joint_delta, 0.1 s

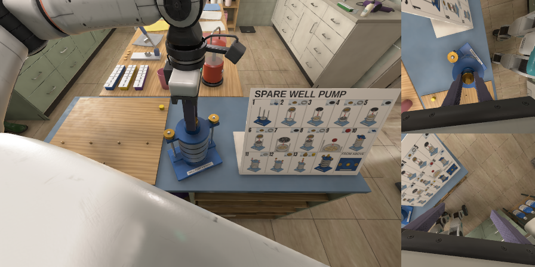R joints 147 70 -115 101 -66 115 -119, 361 -400 1201, 0 0 -100, -48 -88 0, 128. L joints 98 43 -84 118 100 -97 3, 379 156 1042, 0 0 -100, -96 -29 0, 31. Torso joints 404. Base. Head 23 54. Camera 137 28 1363, 54 23 -81, 39 -92 0

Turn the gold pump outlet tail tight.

R497503498505497496501500 L480499515499488491250491 T504 B500500500 E500500
